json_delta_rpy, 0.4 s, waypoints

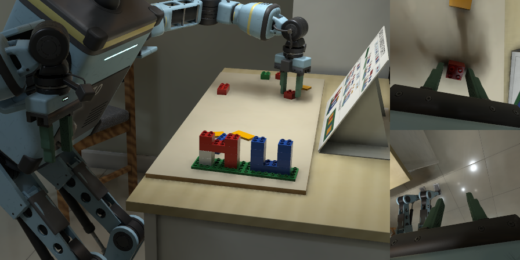R 293 -455 971, -1 0 -100, 0 -100 0, 46. L 483 567 813, 0 -1 -100, 95 -33 0, 46. Base. Camera 956 -1356 1436, -36 86 -36, 92 39 0

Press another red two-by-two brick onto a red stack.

{"right": {"position": {"x": 0.0, "y": 0.4, "z": 0.1}, "rotation": {"roll": -0.2, "pitch": -0.4, "yaw": 0.0}}, "left": {"position": {"x": 0.0, "y": 0.2, "z": -0.1}, "rotation": {"roll": 0.0, "pitch": -0.1, "yaw": 0.0}, "grip": 0.06}, "base": {"forward": 0.1, "left": 0.5, "turn_left": 0.0}}
